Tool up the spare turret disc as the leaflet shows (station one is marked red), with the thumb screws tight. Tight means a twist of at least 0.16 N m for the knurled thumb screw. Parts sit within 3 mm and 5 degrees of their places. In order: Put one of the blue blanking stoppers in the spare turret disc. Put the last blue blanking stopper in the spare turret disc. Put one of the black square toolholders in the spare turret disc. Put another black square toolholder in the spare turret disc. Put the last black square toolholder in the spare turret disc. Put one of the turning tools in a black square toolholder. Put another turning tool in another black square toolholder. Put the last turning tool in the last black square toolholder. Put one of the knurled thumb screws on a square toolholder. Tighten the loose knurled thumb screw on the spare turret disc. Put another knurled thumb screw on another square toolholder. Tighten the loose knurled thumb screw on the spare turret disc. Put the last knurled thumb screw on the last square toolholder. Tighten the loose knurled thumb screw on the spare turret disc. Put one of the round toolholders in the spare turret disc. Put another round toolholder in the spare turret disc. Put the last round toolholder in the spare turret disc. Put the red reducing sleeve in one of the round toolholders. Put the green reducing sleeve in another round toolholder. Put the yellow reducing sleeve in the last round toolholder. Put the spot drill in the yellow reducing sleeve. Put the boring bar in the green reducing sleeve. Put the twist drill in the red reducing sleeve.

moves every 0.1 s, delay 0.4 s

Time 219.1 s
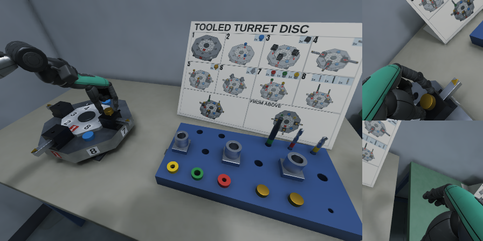C540 R619521271500600500567500574096t515488623i521606624m504606625r487607622l472604602e625530195 L437572352500600501446501416008t500469625i532439626m506455569r490458562l479460557e377535263 E517532

Lt503490498i498510498
Lt501486497i501514497
Lt498487497i502513497
hold
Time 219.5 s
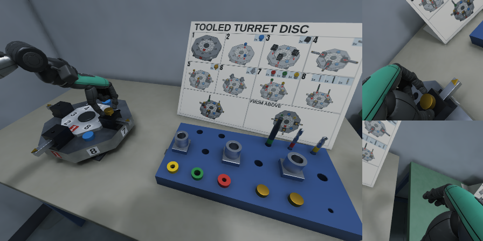C540 R619521271500600500567500574096t515488623i521606624m504606625r487607622l472604602e624530195 L437572353500600501446501416016t517476625i516433625m506455569r490458562l479460557e377535263 E517532

Lt497487497i504512496
Lt496486497i505513496
Lt495485497i505513496
Lt496484497i504514496
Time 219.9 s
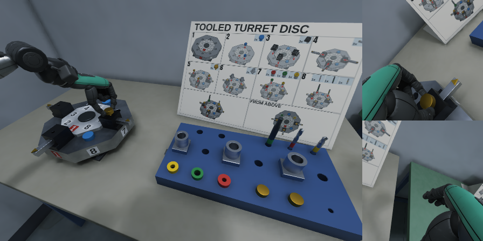C540 R619521271500600500567500574096t515488623i521606624m504606625r487607622l472604602e624530195 L437572353500600501446501416013t516473625i516436625m506455569r490458562l479460557e377535263 E517532

Lt498483498i503514497
Lt499483498i501515496
hold
Lt497497500i503502500
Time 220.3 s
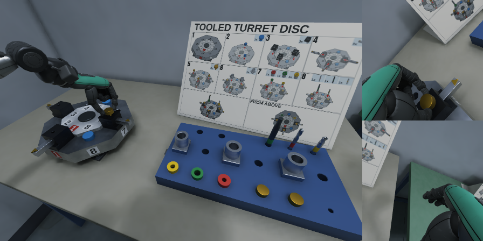C540 R619521271500600500567500574096t515488623i521606624m504606625r487607622l472604602e625530195 L437572352500600501446501416010t509472625i523437625m506455569r490458562l479460557e377535263 E517532

Lt496500500i504499500
Lt496501500
Lt500504500i499496500
Lt508507500i493493500
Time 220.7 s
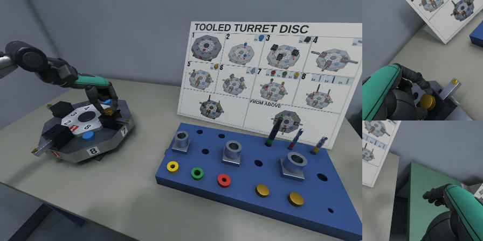C540 R619521271500600500567500574096t515488623i521606624m504606625r487607622l472604602e624530195 L437572352500600501446501416005t503468625i530441626m506455569r490458562l479460557e377535263 E517532

L500500500t515508500i486492500
Lt516506500i485494500
Lt511501499i490500499
Lt504493498i496508498
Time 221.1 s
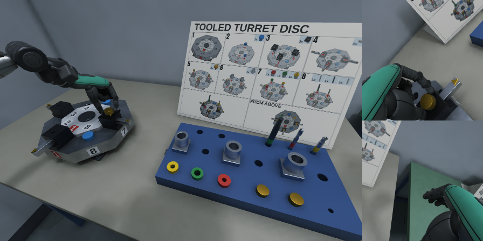C540 R619521271500600500567500574096t515488623i521606624m504606625r487607622l472604602e625530195 L437572353500600501446501416010t502471625i530437626m506455569r490458562l479460557e377535263 E517532

Lt501487497i500514497
Lt498486497i502514497
Lt497487498
Li504512497
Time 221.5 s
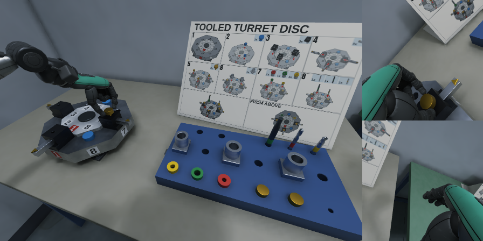C540 R619521271500600500567500574096t515488623i521606624m504606625r487607622l472604602e625530195 L437572353500600501446501416015t518475625i515434625m506455569r490458562l479460557e377535263 E517532

Lt496486497
Lt496485497i505513496
Lt496484497i504514496
Lt497484497i504514496
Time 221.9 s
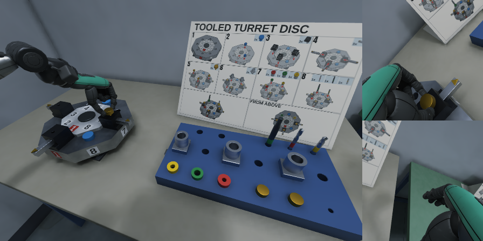C540 R619521271500600500567500574096t515488623i521606624m504606625r487607622l472604602e624530195 L437572353500600501446501416013t516473625i516436625m506455569r490458562l479460557e377535263 E517532

Lt499483497i502515496
Lt500483498
Lt496496500i503504500
Lt496498500i503501500
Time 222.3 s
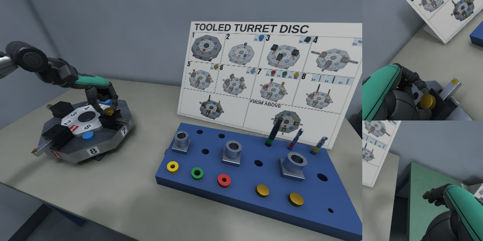C540 R619521271500600500567500574096t515488623i521606624m504606625r487607622l472604602e625530195 L437572353500600501446501416010t508471625i525438625m506455569r490458562l479460557e377535263 E517532

Lt495501500i503498500
Lt498502500i501497500
Lt505506500i496494500
Lt513508500i489492500
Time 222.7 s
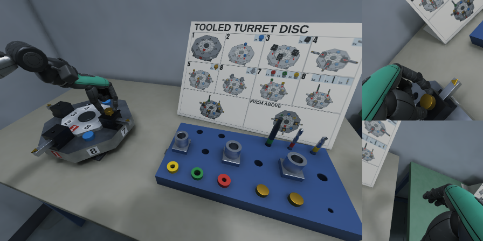C540 R619521271500600500567500574096t515488623i521606624m504606625r487607622l472604602e624530195 L437572353500600501446501416005t502468625i531441626m506455569r490458562l479460557e377535263 E517532

Lt517507500i485493500
Lt513503499i488498499
Lt507496499i494505499
Lt502489498i499512498
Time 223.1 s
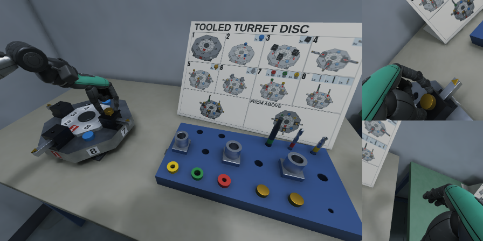C540 R619521271500600500567500574096t515488623i521606624m504606625r487607622l472604602e625530195 L437572353500600501446501416013t505473625i527435626m506455569r490458562l479460557e377535263 E517532

Lt501486497i501514497
Lt498487497
Lt497487497i502512497
Lt496487497i503512497
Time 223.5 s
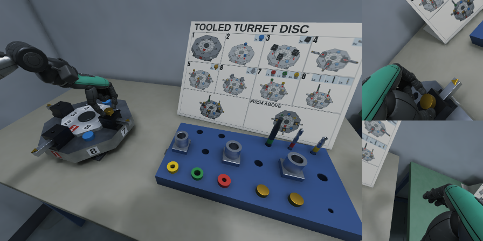C540 R619521271500600500567500574096t515488623i521606624m504606625r487607622l472604602e625530195 L437572353500600501446501416014t518474625i516435625m506455569r490458562l479460557e377535263 E517532

Lt496486497i505513496
Lt495485497i505513496
Lt496484497i505514496
Lt497483498i503514497
Lt499483498i501515496
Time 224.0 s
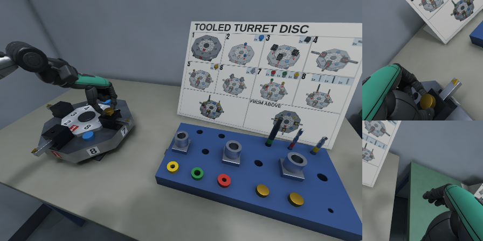C540 R619521271500600500567500574096t515488623i521606624m504606625r487607622l472604602e624530195 L437572353500600501446501416013t515473625i517436625m506455569r490458562l479460557e377535263 E517532

Lt501484498
Lt496497500i503502500
Lt495500500i504499500
Lt496502500i503498500
